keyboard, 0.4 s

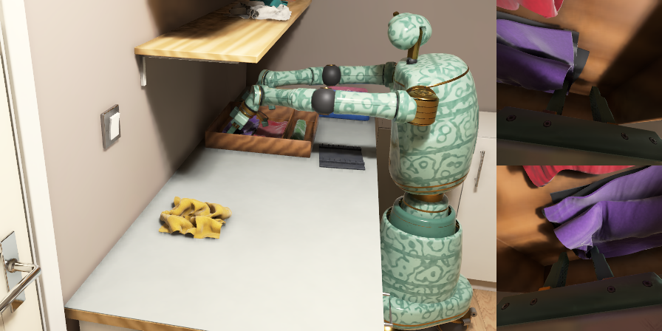R -17 711 2196, -56 82 11, -20 0 -98, 38. L -61 711 1953, -57 81 11, -19 -1 -98, 38. Base. Camera 740, 1 39 92, 100 -3 0

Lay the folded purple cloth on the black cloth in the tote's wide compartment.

R> d19 r28 s6 k1 l3 x1 L> d18 r27 s3 k1 l4
